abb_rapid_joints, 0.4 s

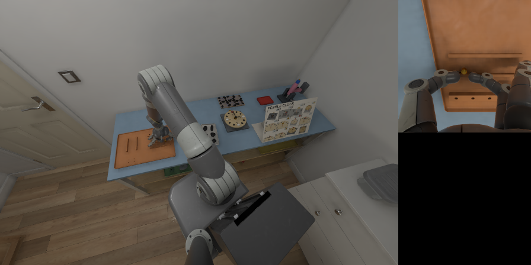R joints -3 56 2 101 -12 27 -64, 589 47 27, 0 0 -100, 40 92 0, 16, tips 0 -21 157, 30 118 163, 0 18 159, -30 119 162. Torso joints 883. Base. Head -34 57. Camera -1 117 940, 46 -31 -83, -56 -83 0
MoveAbsJ [-3.3,56.3,2.3,101.0,-11.6,26.5,-64.0], vmax, fine, tool0;
g_MoveTo 16.2;
Set_thumb [0.0,-21.4,157.4];
Set_index [30.3,118.2,162.6];
Set_middle [0.0,18.1,159.1];
Set_ring [-30.3,119.3,161.7];
Set_torso [883.2];
Set_base [0.0,0.0,0.0];
Set_head [-33.9,56.6];

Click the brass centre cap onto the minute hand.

MoveAbsJ [-3.3,57.7,2.2,100.4,-11.4,25.5,-63.6], vmax, fine, tool0;
g_MoveTo 19.9;
Set_thumb [0.0,-23.0,158.1];
Set_index [30.3,126.1,155.8];
Set_middle [0.0,20.2,160.5];
Set_ring [-30.3,121.2,159.7];
Set_head [-33.8,56.6];
